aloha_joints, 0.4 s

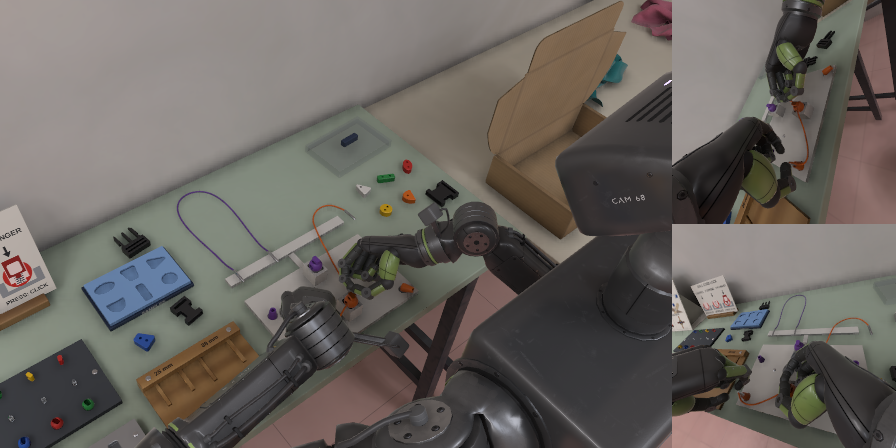R joints 3 15 -23 129 33 -72 58, 371 7 65, -11 79 -61, 99 1 -17, 0, tips 18 41 105, 20 51 107, 6 45 63, -10 43 56, -22 42 51. L joints 52 53 -78 140 29 -71 44, 348 103 52, 12 7 -99, -74 67 -5, 5, tips 18 -32 106, 18 -62 107, 6 -43 73, -10 -41 63, -21 -39 58. Torso joints 392. Base. Camera -49 461 901, 48 -47 -74, -63 -77 8
[0.915, 0.916, -1.358, 2.448, 0.509, -1.233, 0.763, 0.06, 0.018, -0.032, 0.106, 0.018, -0.062, 0.107, 0.006, -0.043, 0.073, -0.010, -0.041, 0.063, -0.021, -0.039, 0.058, 0.047, 0.258, -0.408, 2.246, 0.575, -1.252, 1.013, 0.00, 0.018, 0.041, 0.105, 0.020, 0.051, 0.107, 0.006, 0.045, 0.063, -0.010, 0.043, 0.056, -0.022, 0.042, 0.051, 0.392, 0.000, 0.000, 0.000]

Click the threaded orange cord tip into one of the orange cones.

[0.918, 0.915, -1.357, 2.448, 0.513, -1.235, 0.762, 0.07, 0.018, -0.032, 0.107, 0.018, -0.062, 0.108, 0.006, -0.044, 0.074, -0.010, -0.040, 0.066, -0.021, -0.039, 0.059, 0.183, 0.371, -0.348, 2.204, 0.782, -1.299, 0.881, 0.00, 0.018, 0.045, 0.103, 0.020, 0.046, 0.104, 0.006, 0.045, 0.062, -0.010, 0.044, 0.054, -0.022, 0.042, 0.050, 0.392, 0.000, 0.000, 0.000]
